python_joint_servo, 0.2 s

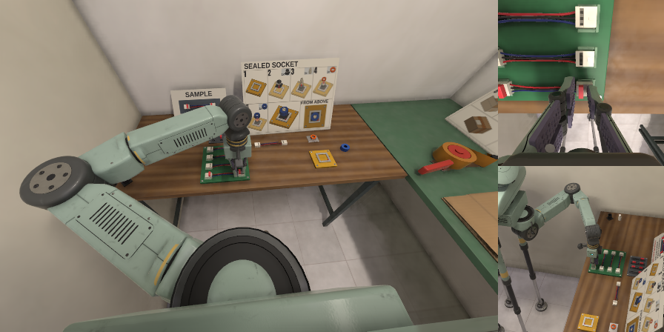R joints -64 94 84 128 83 92 115, 601 -5 822, 0 0 -100, 0 -100 0, 17. Torso joints 604. Base. Camera 230 -7 1325, 60 -6 -79, -9 -100 0
arm.servo_j([-1.109, 1.644, 1.472, 2.236, 1.450, 1.604, 2.007])
arm.gripper.move(0.017)
torso.move(0.604)
base.move(0.000, 0.000, 0.000)

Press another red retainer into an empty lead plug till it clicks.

arm.servo_j([-1.107, 1.657, 1.447, 2.220, 1.425, 1.618, 2.018])
